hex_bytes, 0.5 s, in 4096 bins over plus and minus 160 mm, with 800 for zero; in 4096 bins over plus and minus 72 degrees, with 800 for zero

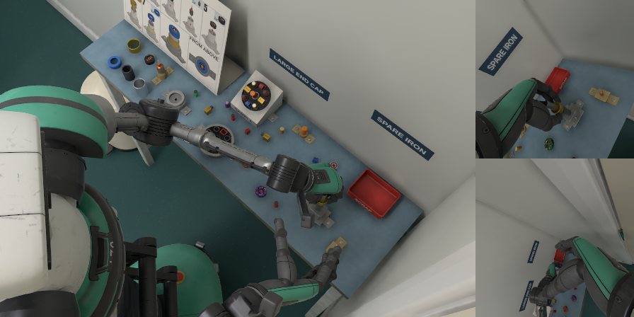R 95 788 203, 24 22 95, 84 44 -32, 96, tips 15 -12 123, 21 106 124, 4 106 125, -13 107 122, -28 104 102. L 169 1060 371, 0 100 -1, -96 0 -28, 19, tips 13 -29 124, 24 -62 125, 6 -62 125, -10 -42 56, -22 -42 51. Base. Camera 1166, -3 91 41, 100 3 0

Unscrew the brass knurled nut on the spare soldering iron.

8008008008008008000008008008008008008008008008008008008008008008007F98147F68067FC312F6880A7F4804800800800800800800800800800800800800800800800
